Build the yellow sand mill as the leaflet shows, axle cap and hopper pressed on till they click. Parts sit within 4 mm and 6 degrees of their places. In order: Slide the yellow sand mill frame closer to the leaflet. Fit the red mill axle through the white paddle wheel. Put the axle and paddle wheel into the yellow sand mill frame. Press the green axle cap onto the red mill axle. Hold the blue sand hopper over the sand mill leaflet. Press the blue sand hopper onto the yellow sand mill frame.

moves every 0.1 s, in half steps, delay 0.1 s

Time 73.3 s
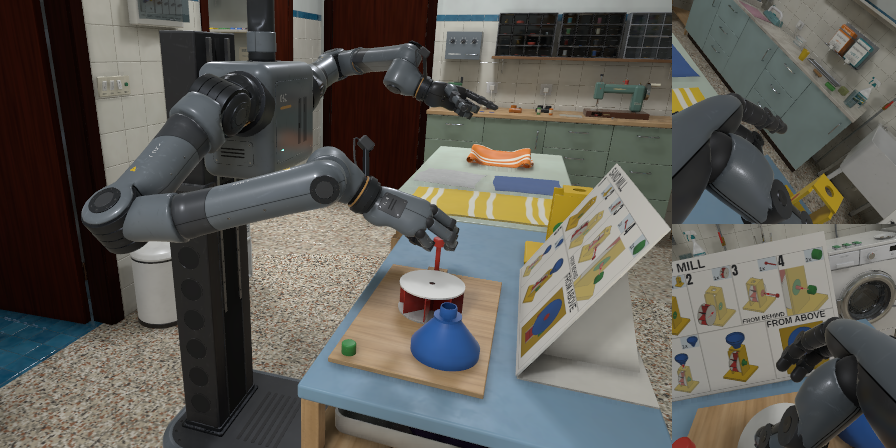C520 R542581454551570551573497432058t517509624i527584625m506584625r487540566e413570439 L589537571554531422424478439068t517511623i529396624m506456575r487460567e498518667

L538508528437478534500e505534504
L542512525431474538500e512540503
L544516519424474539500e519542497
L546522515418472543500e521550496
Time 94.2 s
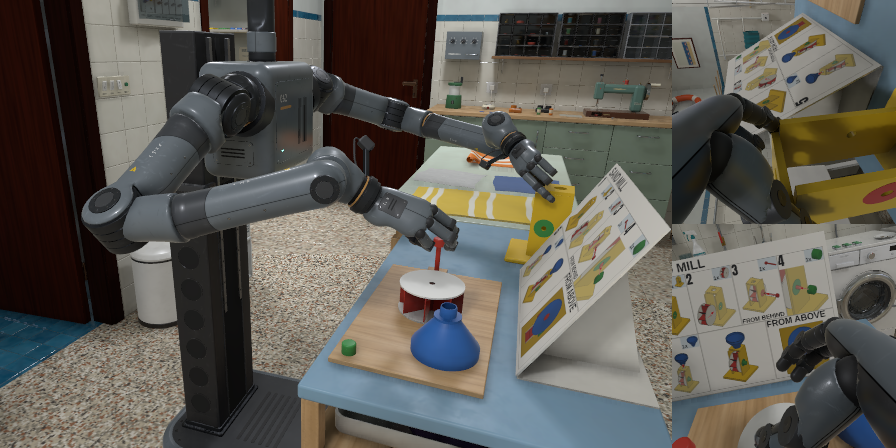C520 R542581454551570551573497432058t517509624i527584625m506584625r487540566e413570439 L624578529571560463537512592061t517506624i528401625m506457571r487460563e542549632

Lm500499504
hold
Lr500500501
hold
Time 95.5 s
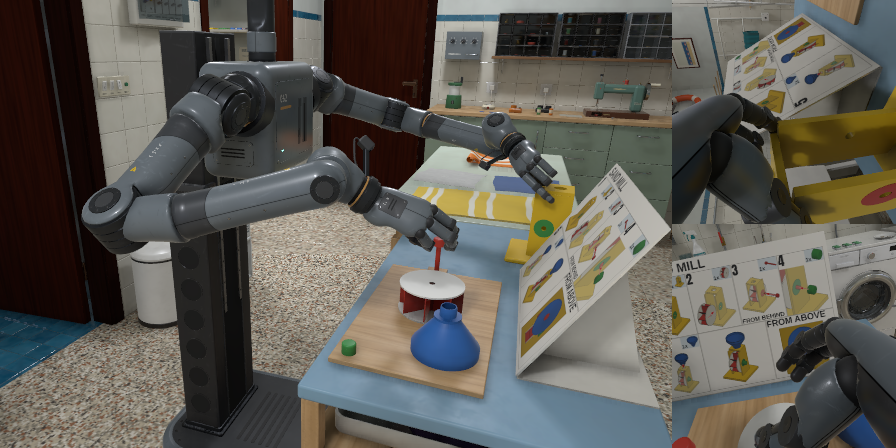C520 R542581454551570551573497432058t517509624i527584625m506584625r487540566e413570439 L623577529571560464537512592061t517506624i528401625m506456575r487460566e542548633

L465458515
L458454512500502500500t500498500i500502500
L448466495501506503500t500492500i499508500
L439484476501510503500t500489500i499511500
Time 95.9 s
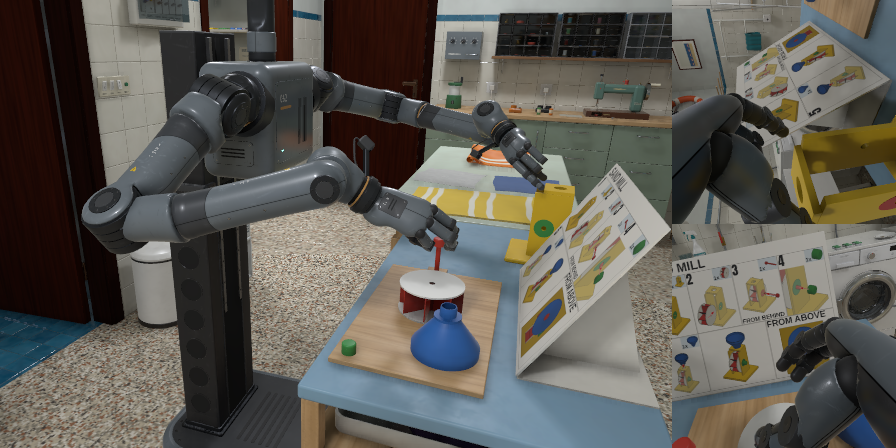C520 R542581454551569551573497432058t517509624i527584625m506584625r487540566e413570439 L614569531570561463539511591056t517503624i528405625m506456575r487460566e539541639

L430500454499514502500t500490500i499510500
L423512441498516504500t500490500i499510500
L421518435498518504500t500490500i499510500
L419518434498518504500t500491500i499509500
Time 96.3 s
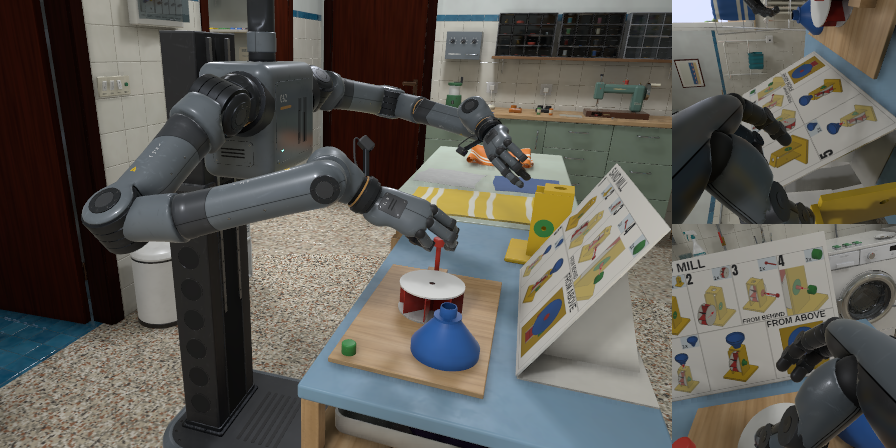C520 R542581454551570551573497432058t517509624i527584625m506584625r487540566e413570439 L600570521565562456547513587038t517491624i527417625m506456575r487460566e540541638

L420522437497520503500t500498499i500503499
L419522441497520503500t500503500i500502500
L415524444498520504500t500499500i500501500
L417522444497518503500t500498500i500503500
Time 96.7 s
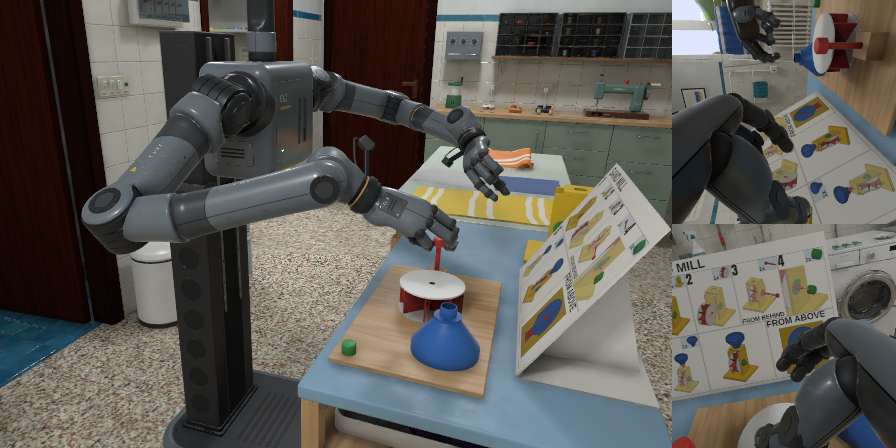C520 R542581454551570551573497432058t517509624i527584625m506584625r487540566e413570439 L582575507557562446559515580032t517488624i526423625m506456575r487460566e543545633

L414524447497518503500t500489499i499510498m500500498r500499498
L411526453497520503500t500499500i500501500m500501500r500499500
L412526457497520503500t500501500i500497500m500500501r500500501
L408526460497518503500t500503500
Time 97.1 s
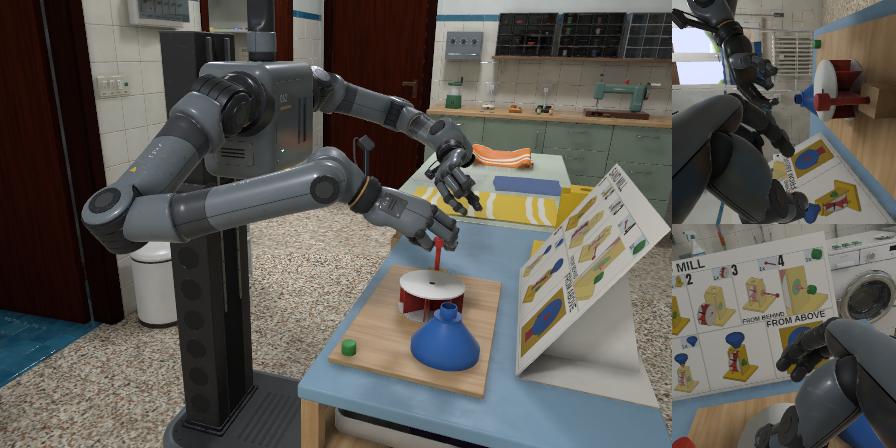C520 R542581454551570551573497432058t517509624i527584625m506584625r487540566e413570439 L563580496548561437569518570023t517482624i526428625m506456574r487459566e544551627

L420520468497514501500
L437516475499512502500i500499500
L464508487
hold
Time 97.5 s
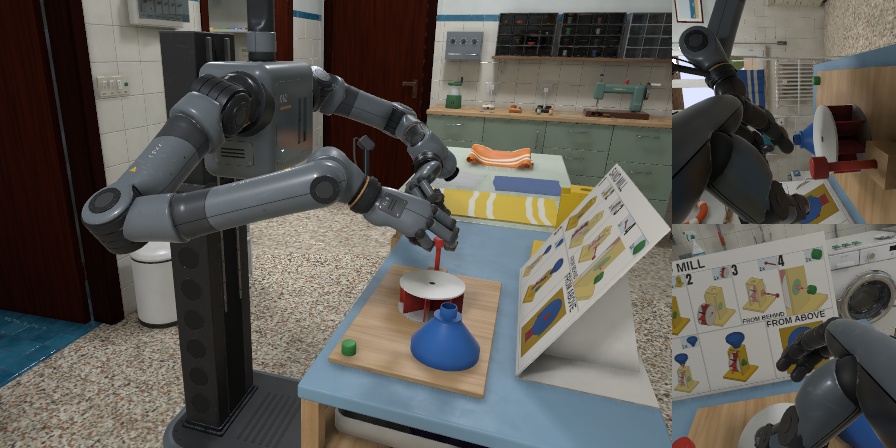C520 R542581454551570551573497432058t517509624i527584625m506584625r487540566e413570439 L548585489540561432575520563027t517484623i526424625m506456575r487460567e546553622

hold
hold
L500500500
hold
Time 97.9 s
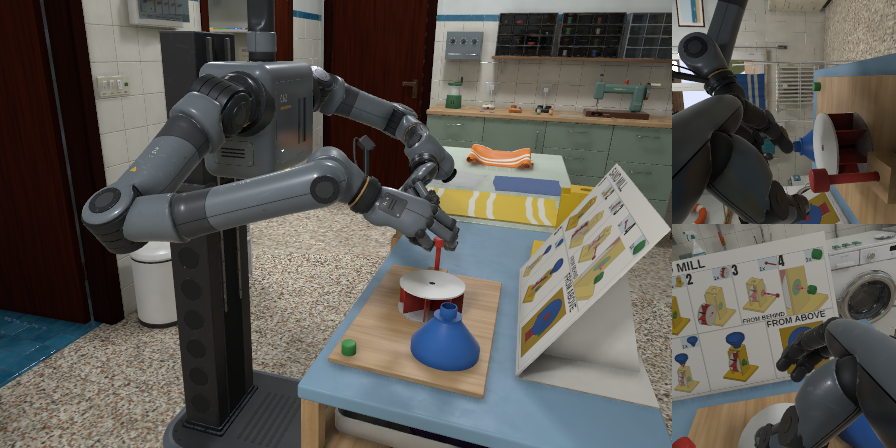C520 R542581454551570551573497432058t517509624i527584625m506584625r487540566e413570439 L547585489540561432575520563027t517484623i526424625m506456575r487460567e545553622

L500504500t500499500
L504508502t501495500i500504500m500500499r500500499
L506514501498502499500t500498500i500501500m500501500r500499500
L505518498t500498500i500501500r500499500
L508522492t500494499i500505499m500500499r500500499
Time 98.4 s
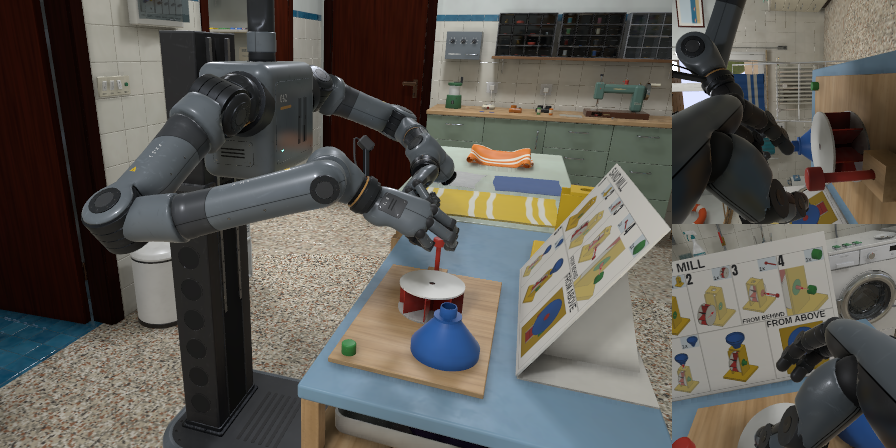C520 R542581454551570551573497432058t517509624i527584625m506584625r487540566e413570439 L548587489540561431576520562023t517481623i526426625m506456575r487459566e544557622

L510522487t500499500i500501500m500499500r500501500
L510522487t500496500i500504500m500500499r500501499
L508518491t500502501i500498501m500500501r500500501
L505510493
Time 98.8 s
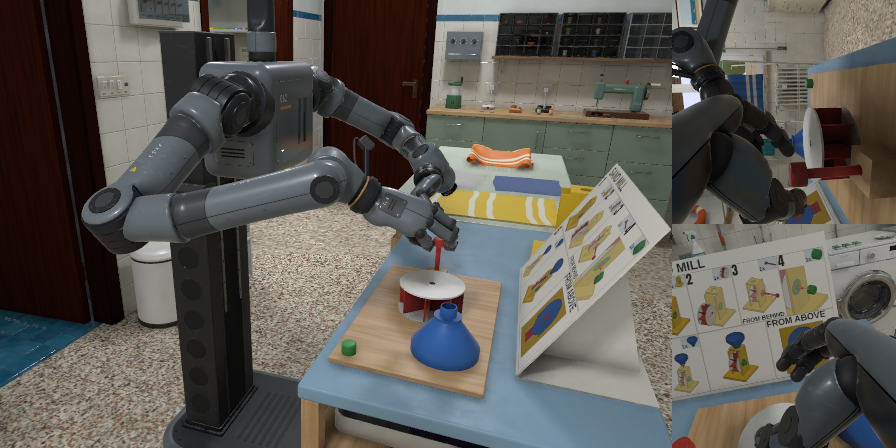C520 R542581454551570551573497432058t517509624i527584625m506584625r487540566e413570439 L550591486540561431576520562018t517478623i526429624m506456574r487460566e543561619

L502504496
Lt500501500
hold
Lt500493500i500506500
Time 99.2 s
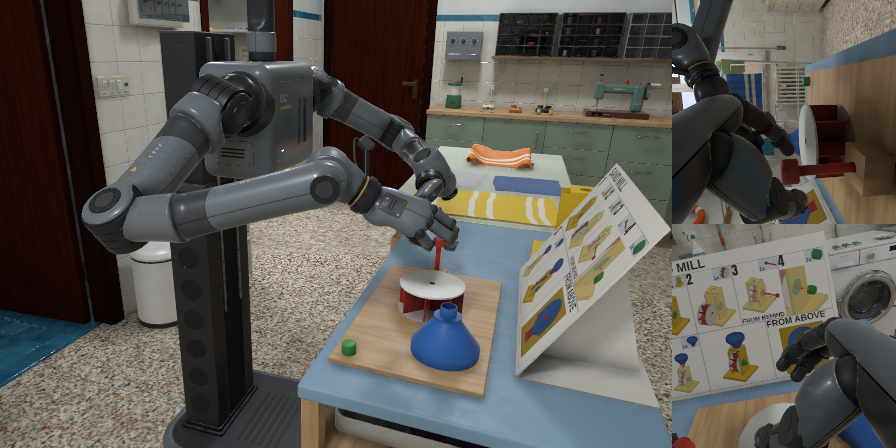C520 R542581454551570551573497432058t517509624i527584625m506584625r487540566e413570439 L551592485540560431576520562022t517480624i526427625m506456575r487460567e543561619

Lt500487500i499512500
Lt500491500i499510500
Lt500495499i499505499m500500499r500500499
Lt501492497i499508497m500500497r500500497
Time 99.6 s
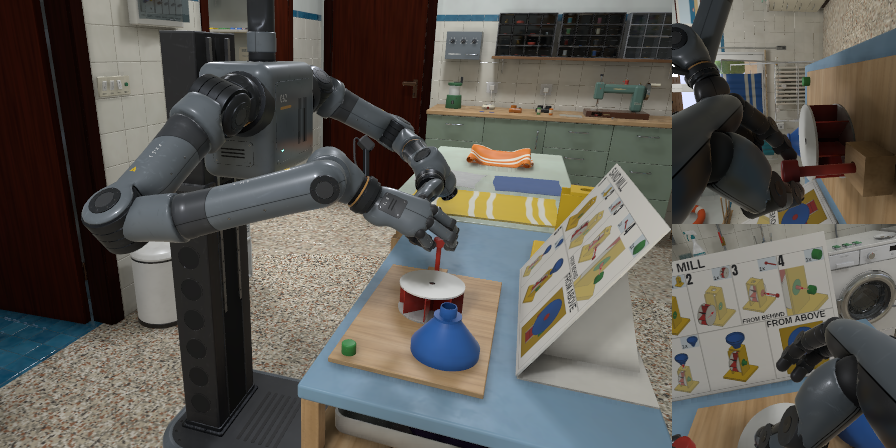C520 R542581454551570551573497432058t517509624i527584625m506584625r487540566e413570439 L551592485540560431576520562009t517472624i525436625m506456575r487460566e543561619

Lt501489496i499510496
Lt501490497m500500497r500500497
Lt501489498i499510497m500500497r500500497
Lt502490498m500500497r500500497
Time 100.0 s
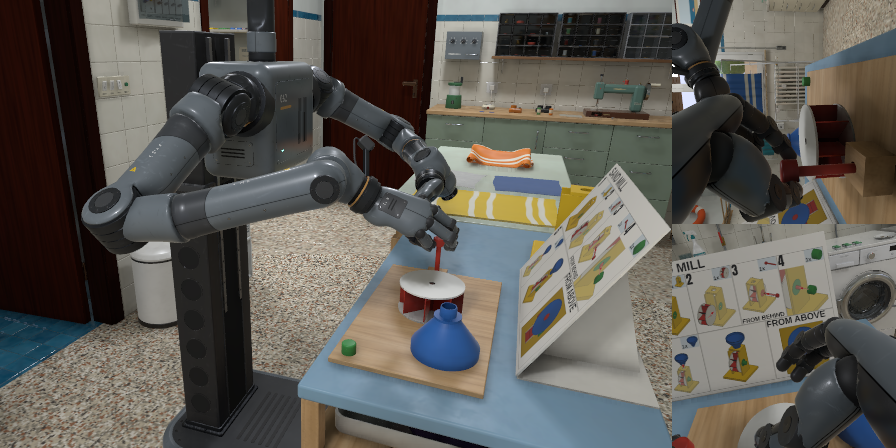C520 R542581454551570551573497432058t517509624i527584625m506584625r487540566e413570439 L551592485540560431576520562008t516471623i525436625m506456570r487459562e543561619

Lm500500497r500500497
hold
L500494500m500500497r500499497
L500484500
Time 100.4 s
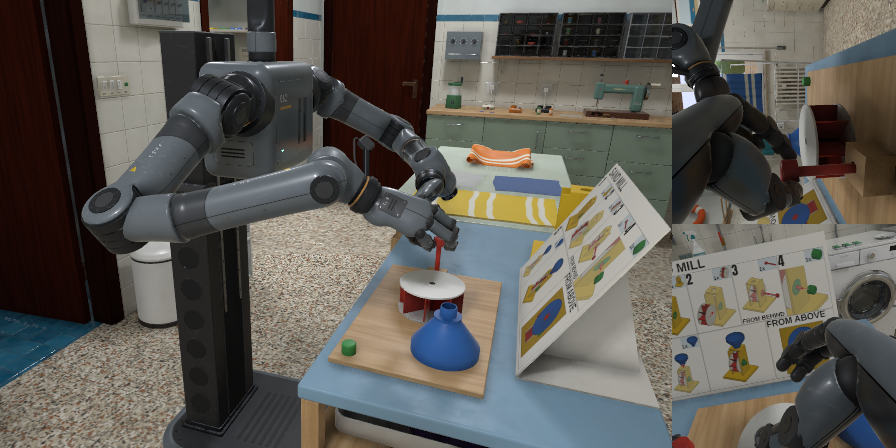C520 R542581454551570551573497432058t517509624i527584625m506584625r487540566e413570439 L551592485540560431576520562008t516471623i525436625m506456568r487459559e543561619

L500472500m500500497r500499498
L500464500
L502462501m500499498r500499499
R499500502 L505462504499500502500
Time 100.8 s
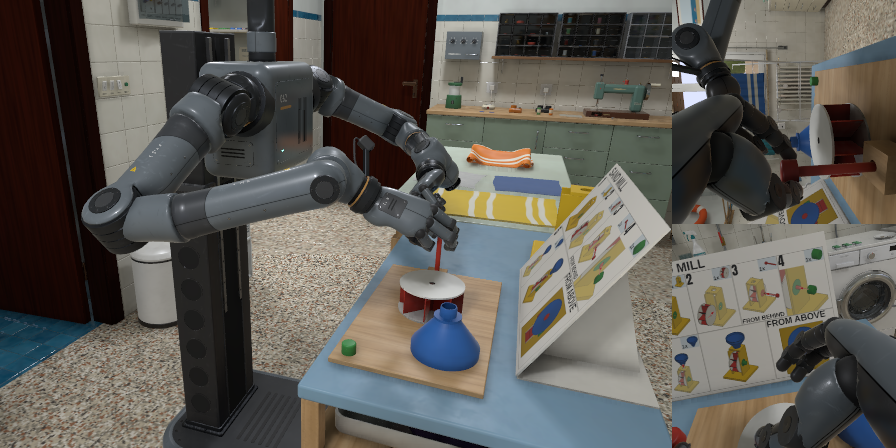C520 R542581454551569551573497432058t517509624i527584625m506584625r487540566e413570439 L551585485540561431576520562008t516471623i525436625m506456564r487458557e546556619

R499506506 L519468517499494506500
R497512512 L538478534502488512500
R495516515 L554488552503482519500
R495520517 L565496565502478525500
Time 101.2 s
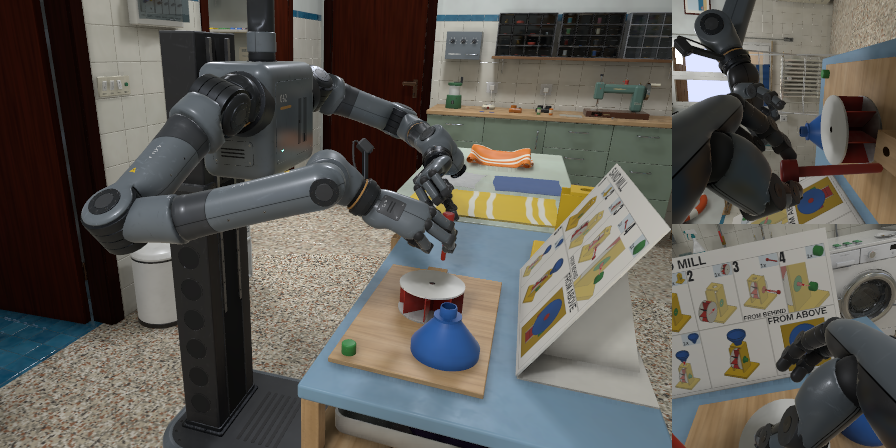C520 R541583456551569551573497432058t517509624i527584625m506584625r487540566e412571440 L558580492540565435569526568008t516471623i525436625m506455564r486457557e545552625

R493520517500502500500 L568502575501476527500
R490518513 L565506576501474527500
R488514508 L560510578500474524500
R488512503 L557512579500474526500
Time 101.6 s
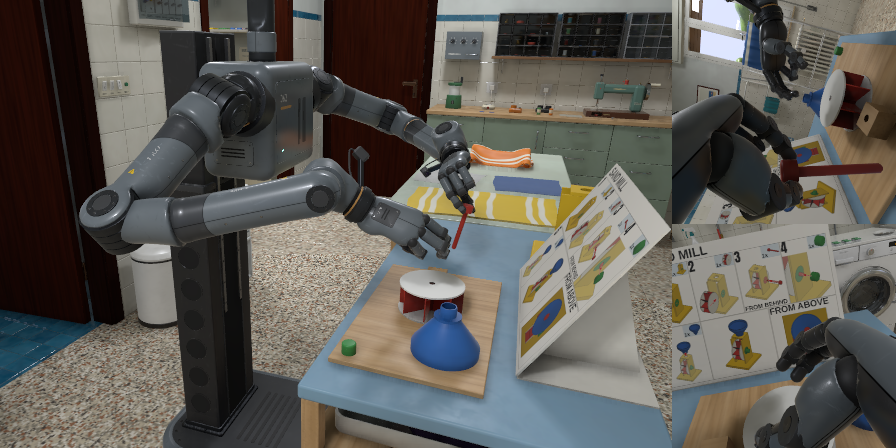C520 R539587459551569551572497431058t517509624i527584625m506584625r487540566e410572443 L573582512537574444545538580008t516471623i525436625m506455564r486457557e538551637

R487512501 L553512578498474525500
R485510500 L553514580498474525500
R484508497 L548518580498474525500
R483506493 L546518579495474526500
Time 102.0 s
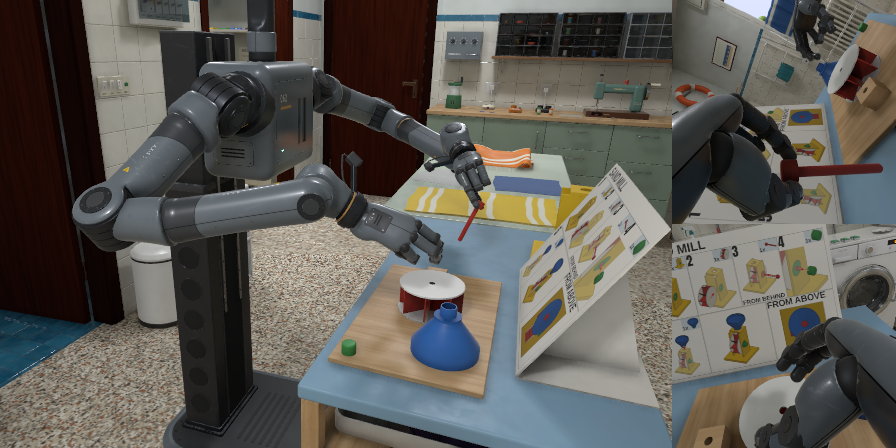C520 R536589459551569551572497431058t517509624i527584625m506584625r487540566e406570444 L584585529532580449521547586008t516471623i525436625m506455564r486457557e530551646

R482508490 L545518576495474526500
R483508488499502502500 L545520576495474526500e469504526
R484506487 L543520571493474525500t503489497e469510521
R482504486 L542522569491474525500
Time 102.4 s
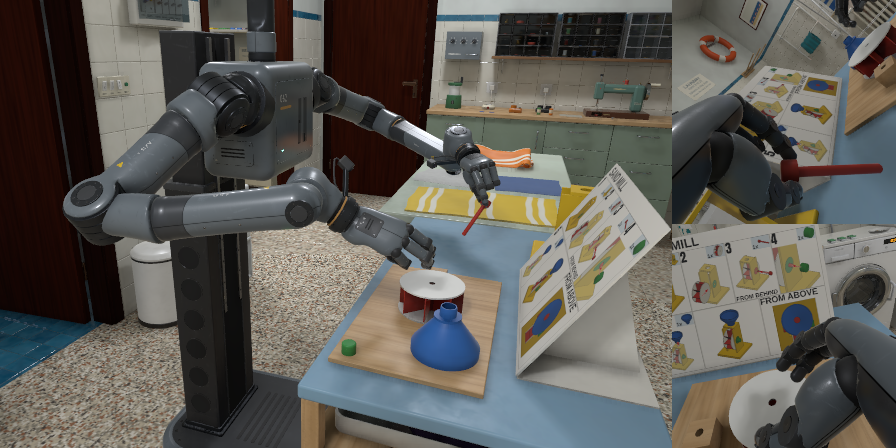C520 R532591456551570550572497431058t517509624i527584625m506584625r487540566e402568446 L592589543526583450497552585008t516471623i525436625m506455564r486457557e523552652

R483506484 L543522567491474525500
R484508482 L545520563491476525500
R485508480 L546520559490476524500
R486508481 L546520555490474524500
